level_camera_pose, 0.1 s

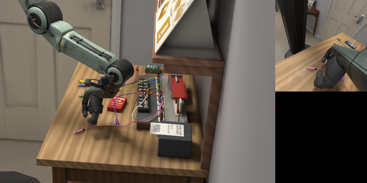R -137 823 1438, -22 96 -18, -37 9 93, 22, tips 23 28 129, 23 85 131, 8 52 90, -13 48 79. Camera 866, 2 44 90, 100 -5 0
R466706610478596482463509593022t500500500i500500500m500500500r500500500

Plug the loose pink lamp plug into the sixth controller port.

R465706609478596481463509592022t500500501
